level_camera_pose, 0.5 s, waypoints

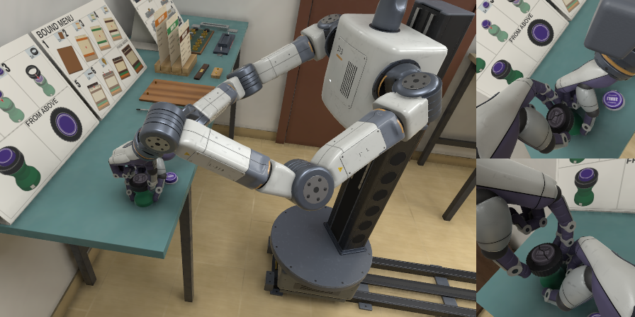R -188 585 558, 1 67 -74, -100 0 -2, 25, tips 15 19 124, 14 73 125, 6 45 63, -10 42 56, -22 42 51. L -188 529 555, 1 100 0, 84 -1 -54, 46, tips 15 -15 124, 24 -76 125, 6 -77 125, -10 -40 65, -21 -40 58. Base. Camera 599, 4 63 78, 100 -7 0
R453646390501567426400500498025t500500500i500500500m500500500r500500500l500500500 L453632389501600500584499446046t500500500i500500500m500500500r500500500l500500500 B500500500

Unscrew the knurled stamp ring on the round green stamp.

R453647389502568426400500498009t504536488i507463486m500499500r500499501 L453632388500600501581500558030t501486498i499507499m500507498r500500494l500499496
